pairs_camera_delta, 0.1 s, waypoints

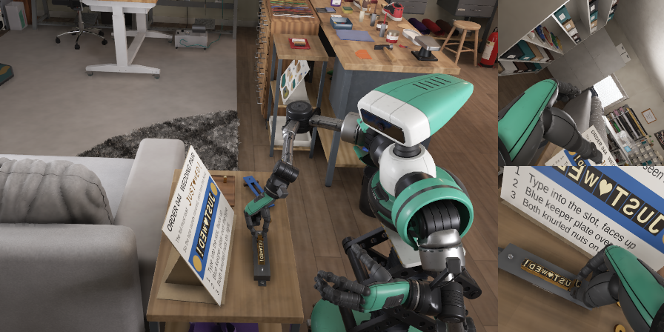R 33 214 1478, 12 93 34, -99 11 4, 3, tips 15 33 125, 16 58 126, 6 44 68, -10 42 61, -21 40 55. L 182 193 927, -70 -50 50, 70 -36 62, 96, tips 15 12 123, 21 -106 124, 4 -106 125, -13 -107 122, -28 -104 102. Base. Camera 1029, 6 -84 -54

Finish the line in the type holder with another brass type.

R: position x=+1 y=+2 z=+1 rotation rx=+0.4 ry=+0.1 rz=-0.2 grip=-3 thumb thumb_x=+1 thumb_y=+7 thumb_z=-2 index index_x=+1 index_y=-7 index_z=-2 middle middle_x=+0 middle_y=+0 middle_z=+0 ring ring_x=+0 ring_y=-1 ring_z=+1 little little_x=+0 little_y=+0 little_z=+0 | L: position x=+0 y=+0 z=+0 rotation rx=-0.1 ry=-0.1 rz=-0.1 | base forward=+0 left=+0 turn_left=+0.0
